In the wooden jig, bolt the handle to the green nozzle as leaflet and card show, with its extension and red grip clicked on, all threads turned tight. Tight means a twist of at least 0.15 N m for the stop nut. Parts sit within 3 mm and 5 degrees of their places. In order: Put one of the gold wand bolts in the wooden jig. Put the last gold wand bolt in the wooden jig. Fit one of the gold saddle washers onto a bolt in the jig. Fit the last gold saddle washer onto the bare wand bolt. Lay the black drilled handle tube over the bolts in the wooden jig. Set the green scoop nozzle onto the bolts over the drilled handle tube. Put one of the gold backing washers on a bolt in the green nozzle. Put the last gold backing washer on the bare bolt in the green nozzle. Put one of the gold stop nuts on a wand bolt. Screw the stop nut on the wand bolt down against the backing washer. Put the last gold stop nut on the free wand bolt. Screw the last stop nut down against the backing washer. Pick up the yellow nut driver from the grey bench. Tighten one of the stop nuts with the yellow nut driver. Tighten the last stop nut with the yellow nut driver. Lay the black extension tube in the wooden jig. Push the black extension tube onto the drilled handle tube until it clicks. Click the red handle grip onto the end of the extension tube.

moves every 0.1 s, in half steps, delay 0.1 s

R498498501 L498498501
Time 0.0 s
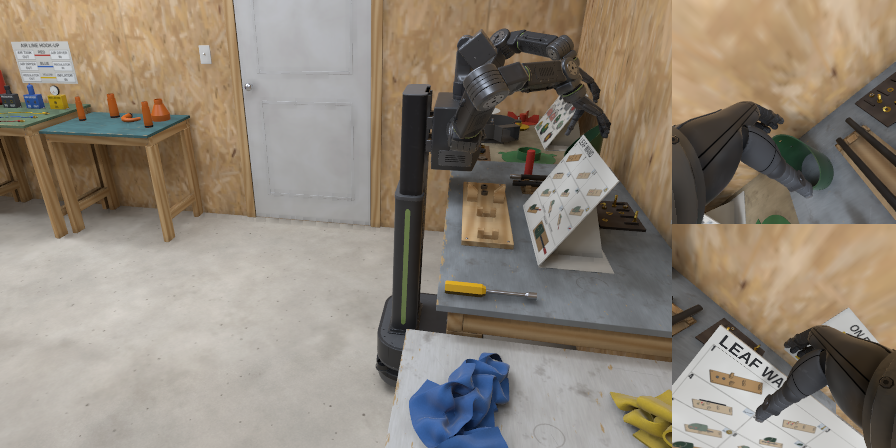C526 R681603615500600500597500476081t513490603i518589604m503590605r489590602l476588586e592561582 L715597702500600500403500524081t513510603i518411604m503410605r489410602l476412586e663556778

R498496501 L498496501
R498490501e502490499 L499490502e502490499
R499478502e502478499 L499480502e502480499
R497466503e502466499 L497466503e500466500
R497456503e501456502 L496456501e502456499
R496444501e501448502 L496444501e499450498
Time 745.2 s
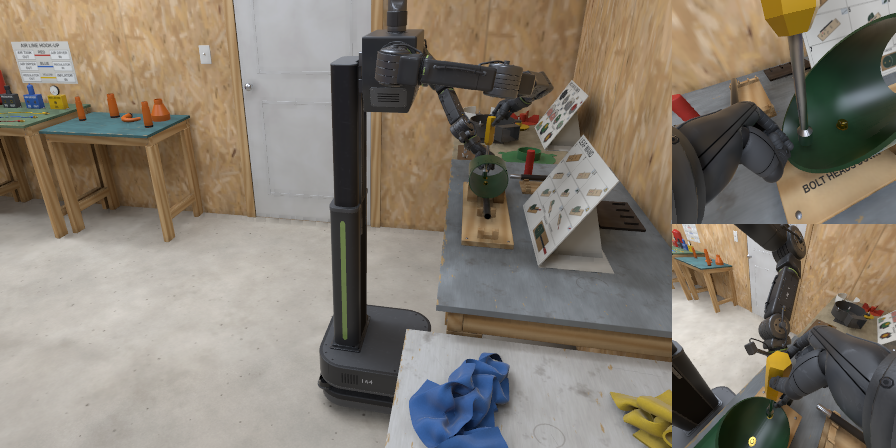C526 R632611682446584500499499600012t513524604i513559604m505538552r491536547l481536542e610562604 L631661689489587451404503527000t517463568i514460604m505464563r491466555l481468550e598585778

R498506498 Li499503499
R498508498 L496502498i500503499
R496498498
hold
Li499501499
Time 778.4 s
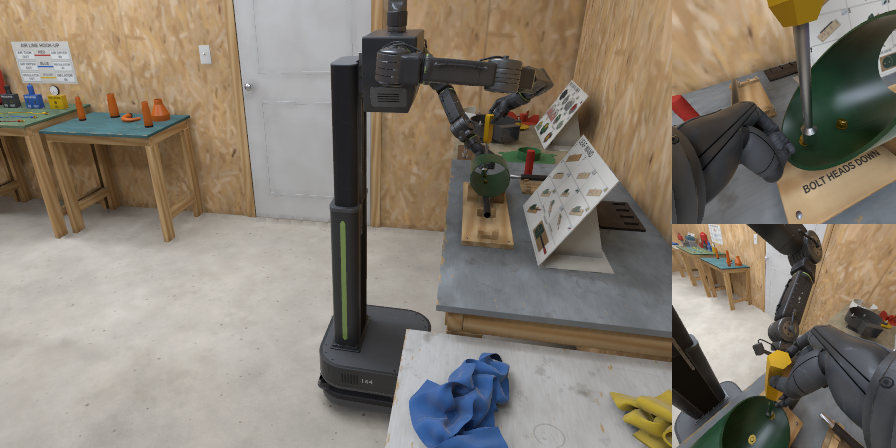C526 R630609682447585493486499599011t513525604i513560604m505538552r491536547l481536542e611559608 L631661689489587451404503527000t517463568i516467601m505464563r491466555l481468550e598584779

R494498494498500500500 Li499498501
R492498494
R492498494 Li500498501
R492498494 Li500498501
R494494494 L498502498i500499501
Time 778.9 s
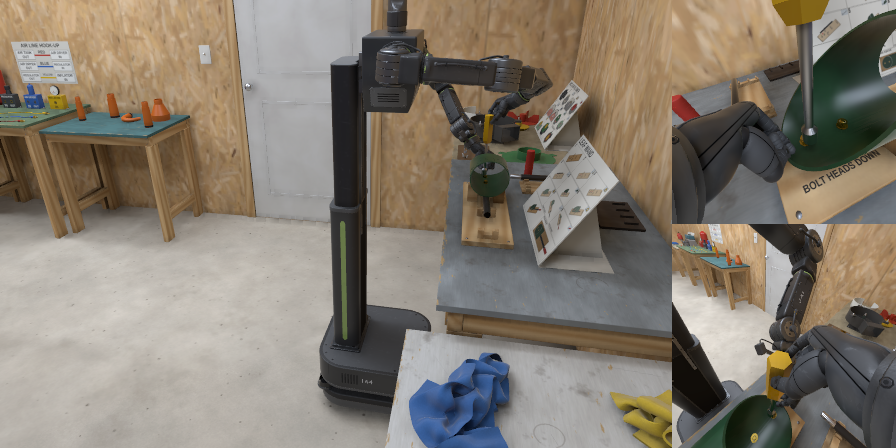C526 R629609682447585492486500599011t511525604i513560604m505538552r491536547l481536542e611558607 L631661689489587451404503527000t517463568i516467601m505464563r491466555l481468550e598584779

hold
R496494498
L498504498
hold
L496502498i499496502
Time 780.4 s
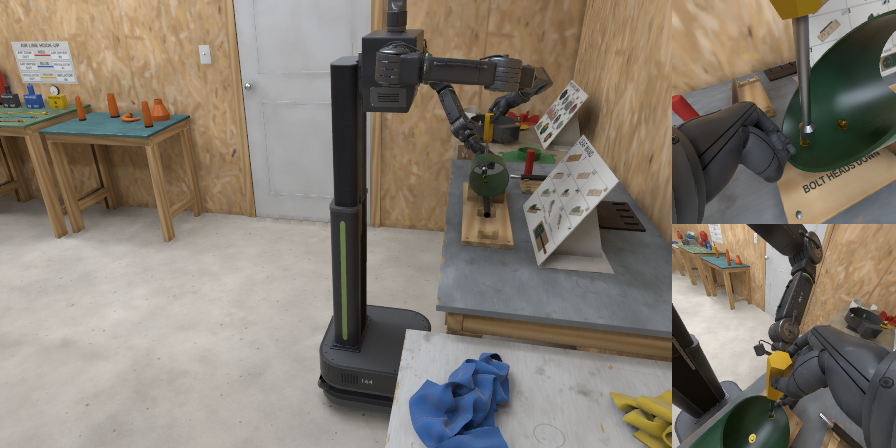C526 R630608682448585493486500599011t511525604i513560604m505538552r491536547l481536542e611558608 L631661689489587451404503527000t517463568i516468601m505464563r491466555l481468550e598584778

hold
R498504498 L498502498i498492503
hold
R498504498
R498504498
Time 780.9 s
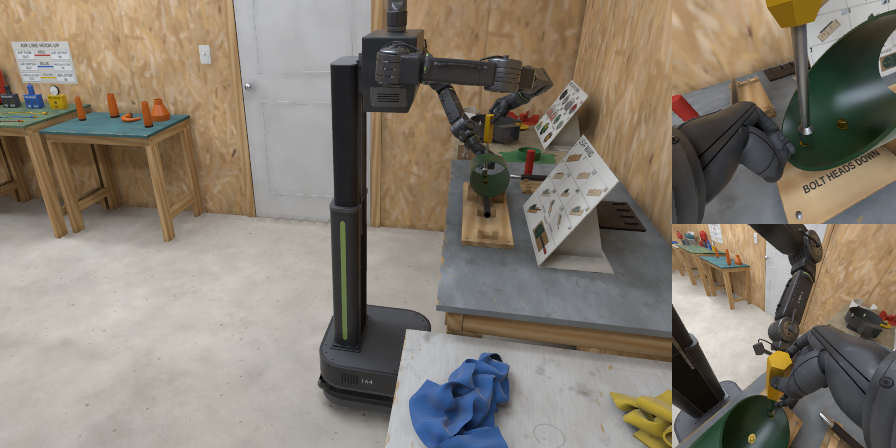C526 R630609682448585493486500599011t511525604i513560604m505538552r491536547l481536542e611559608 L631661689489587451404503527000t517463568i516467601m505464563r491466555l481468550e598584778

Li498494503
R498504498 Li499495502
hold
R498504498
R496504498
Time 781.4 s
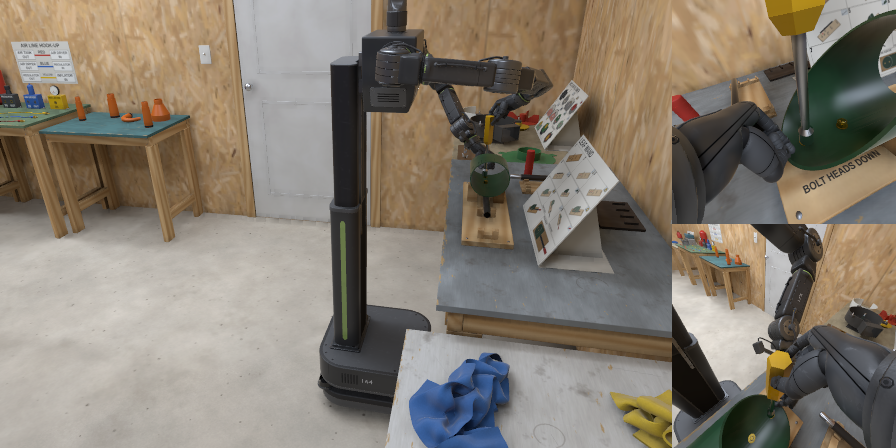C526 R630610682448585493486500599011t512525604i513560604m505538552r491536547l481536542e611559608 L631661689489587451404503527000t517463568i516466601m505464563r491466555l481468550e598584778

R498498498
hold
R498498498 Li499496502
Li499497502
hold
Li499498501
Li499499501
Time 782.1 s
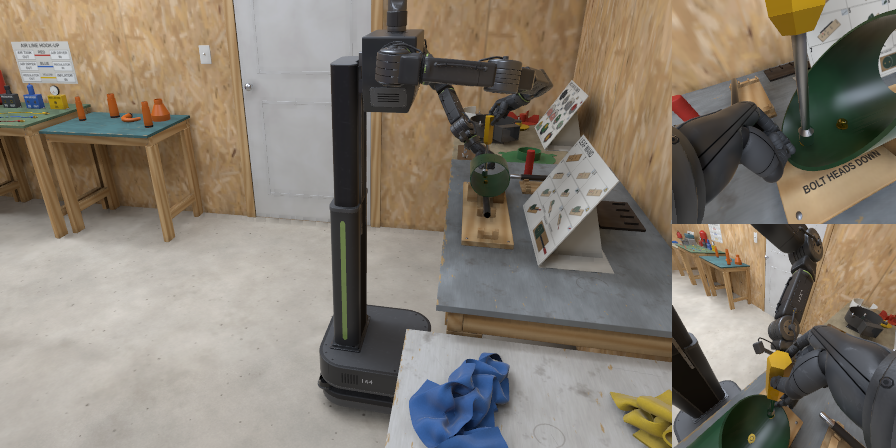C526 R630610682448585493486500599011t512525604i513560604m505538552r491536547l481536542e611559608 L632661689489587451404503527000t517463568i516467601m505464563r491466555l481468550e598584778

R498498498500508500500
R498500496500516500500
R496500496500522500500 L496502498
R496500496500524500500 Li499497501
R498500496500524500500
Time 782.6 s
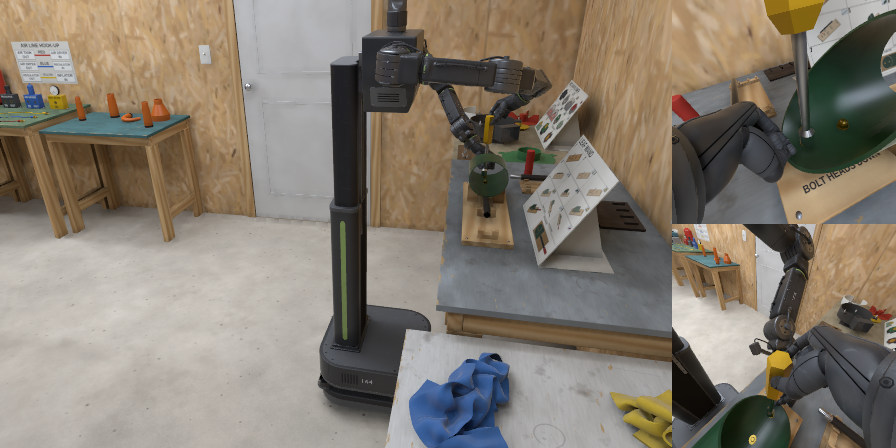C526 R630610682447585498495500600011t512525604i513560604m505538552r491536547l481536542e610559605 L631661689489587451404503527000t517463568i516468601m505464563r491466555l481468550e598585778

R498500496500526500500 L498504498i499496502
R498500496500526500500
R496500496500526500500
R496500496500524500500 Li499495502
R498500496500524500500
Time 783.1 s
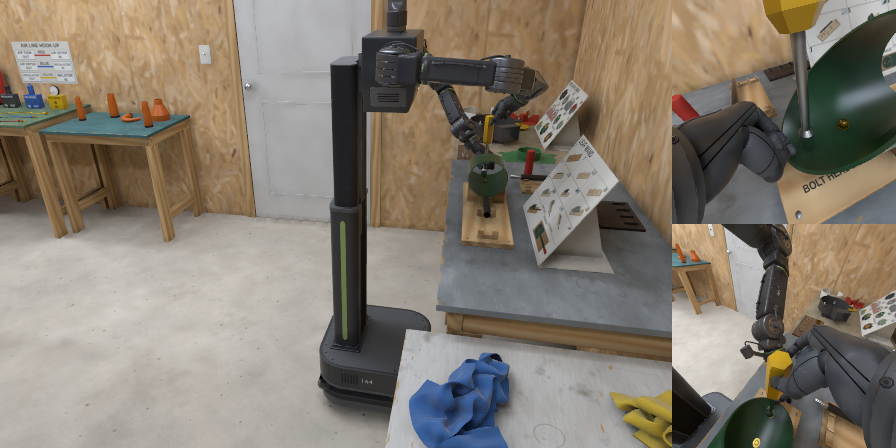C526 R630610682448585507514500599011t512525604i513560604m505538552r491536547l481536542e609557598 L631661689489587451404503527000t517463568i516469600m505464563r491466555l481468550e598585778

R498500498500520500500 L498502498i499494503
R498500498500516500500
R496500498500512500500
R496500498500508500500 L498504498
R498500498500508500500
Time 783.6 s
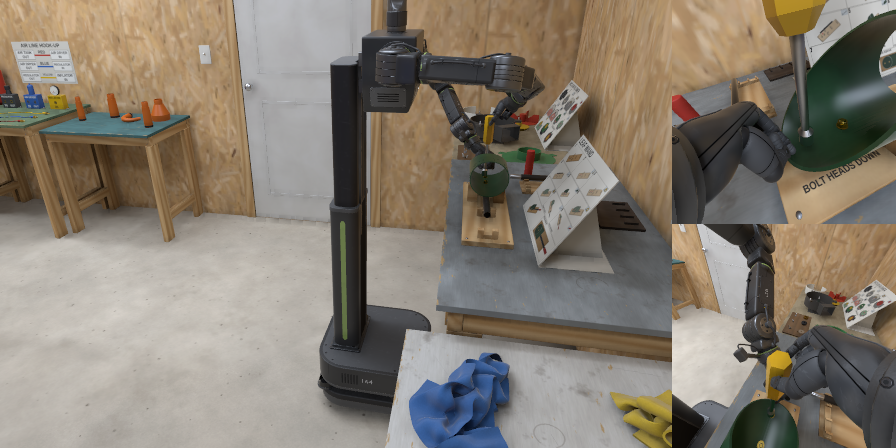C526 R630610682449585514527500596011t512525604i513560604m505538552r491536547l481536542e608555594 L631661689489587451404503527000t517463568i516467601m505464563r491466555l481468550e598584779

R498500498502508500500 Li499494502
R498500498500508500500 L496502498i498494502
R498500496500508500500 Li498493503
R498500498500508500500
R496500498500508500500 L498504498i499495502
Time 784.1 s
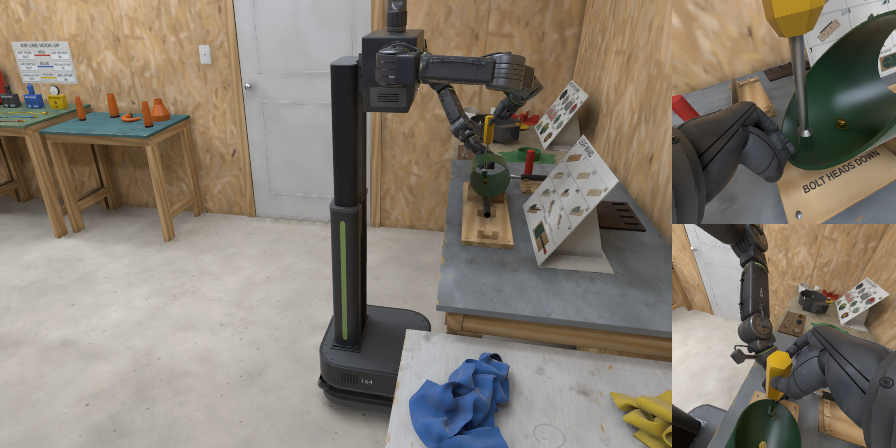C526 R630610682450585517532500595011t512525604i513560604m505538552r491536547l481536542e607554592 L631661689489587451404503527000t517463568i516466601m505464563r491466555l481468550e598584779

R498500498500508500500
R498500496500508500500 L498504498
R498500498500510500500 L498502498i499496502
R496500498500510500500
R498500498500508500500
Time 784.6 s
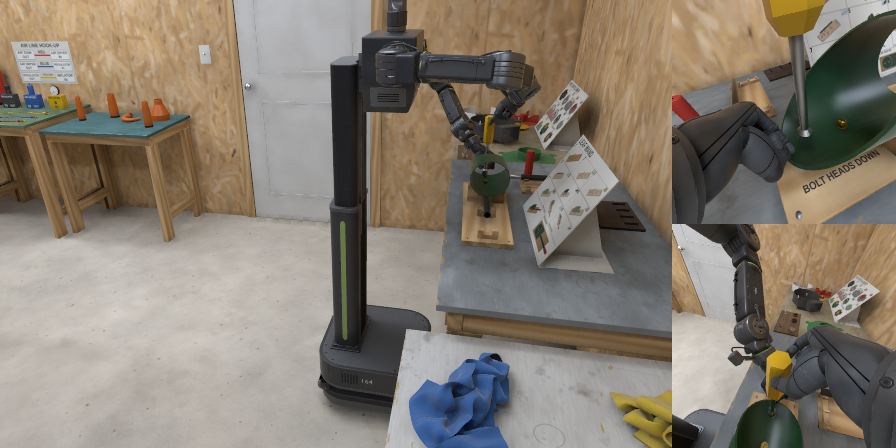C526 R630610682451585520538500592011t512525604i513560604m505538552r491536547l481536542e607553591 L631661689489587451404503527000t517463568i516466601m505464563r491466555l481468550e598584779

R496500498500508500500 Li499497502
R498500498500508500500 Li499498501
R498500498500508500500
R498502498500508500500
R496500498500508500500
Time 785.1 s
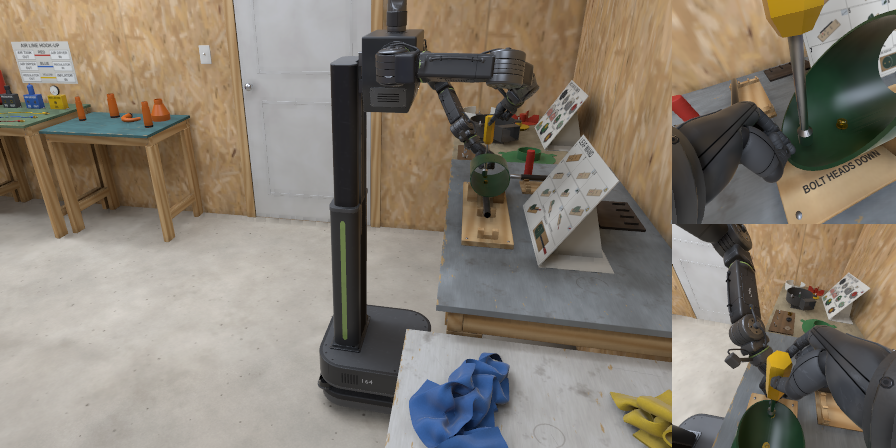C526 R630610682452585523544500590011t512525604i513560604m505538552r491536547l481536542e606551590 L631661689489587451404503527000t517463568i516467601m505464563r491466555l481468550e598584779

R496500498500508500500
R498498498500498500500
Li499498501
hold
hold
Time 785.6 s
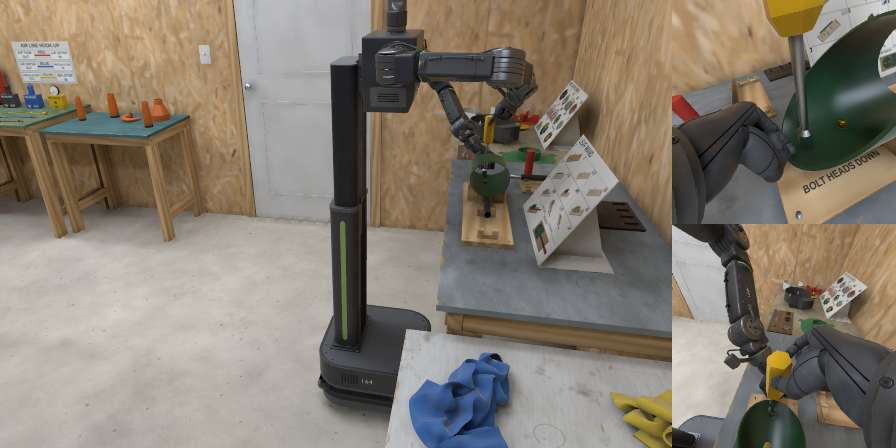C526 R630610682452585524545500589011t511525604i513560604m505538552r491536547l481536542e606551589 L631661689489587451404503527000t517463568i516467601m505464563r491466555l481468550e598584779

hold
R496500498500502500500 Li499498501
R496500498500506500500
R498500498500512500500 L496504498
R498500498500514500500 Li500499501
R496500498500516500500
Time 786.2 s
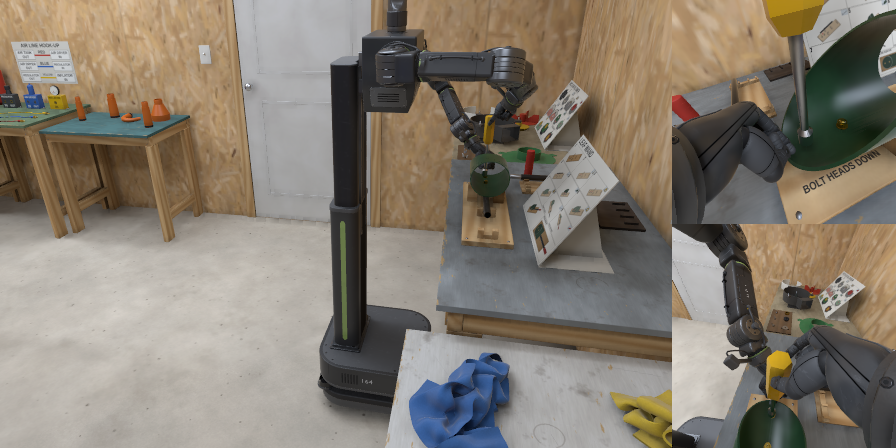C526 R630610682453585525548500588011t511525604i513560604m505538552r491536547l481536542e606550589 L631661689489587451404503527000t517463568i516467601m505464563r491466555l481468550e598585779

R496502498500516500500 L498502498
R496502496500516500500 Li499497501
R498500496500516500500
R496500496500514500500 Li499497501
R496502498500516500500 Li499496502
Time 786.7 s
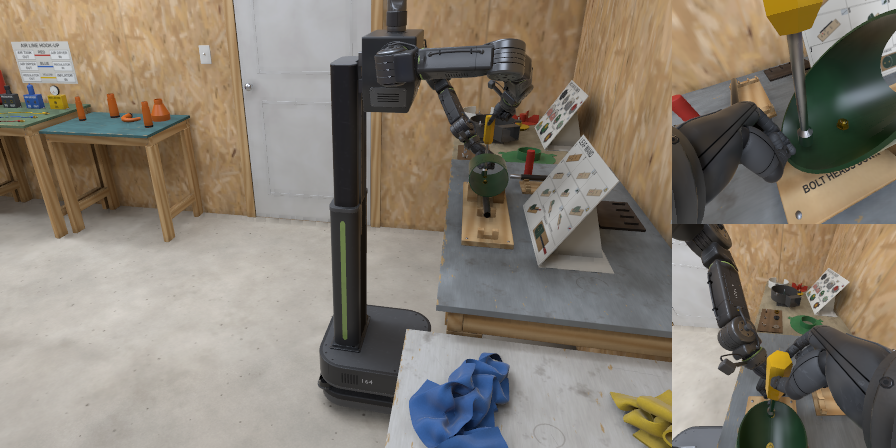C526 R630610682456585531558500582011t511525604i513560604m505538552r491536547l481536542e605545588 L631661689489587451404503527000t517463568i516468600m505464563r491466555l481468550e598585778

R496502498500516500500 L496504498
R496500498500516500500
R496500498500514500500 L498502498
L498502498
hold
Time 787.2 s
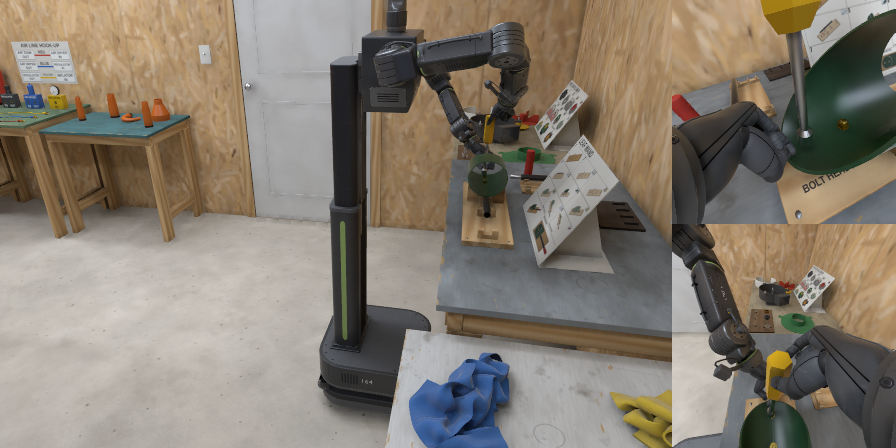C526 R630610682460585536567500575011t511525604i513560604m505538552r491536547l481536542e605536591 L631661689489587451404503527000t517463568i516468600m505464563r491466555l481468550e598585778

hold
R498500498
hold
R498498498
R498498498500498500500
R498498498500494500500
R498498500500492500500
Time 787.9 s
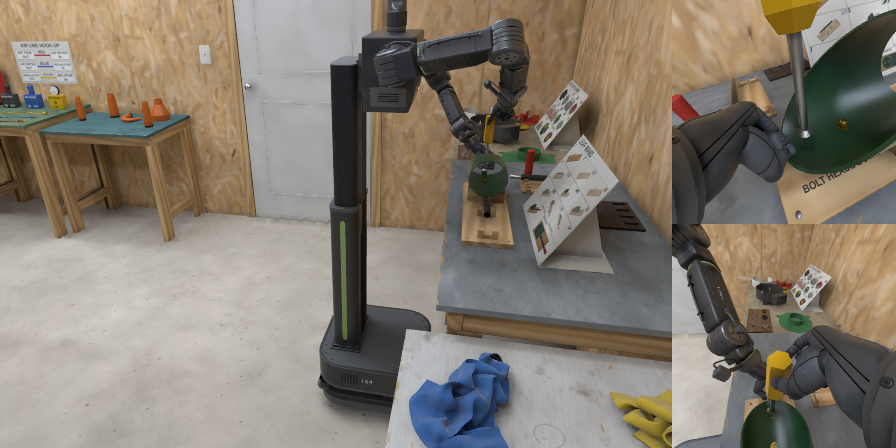C526 R630610682461585536568500574011t511525604i513560604m505538552r491536547l481536542e605535591 L631661689489587451404503527000t517463568i516468600m505464563r491466555l481468550e598585778

R498498500500490500500e502506502
R498498500500490498500
R498496498500490500500
R498496498500490500500
R498498498500490500500e504512504
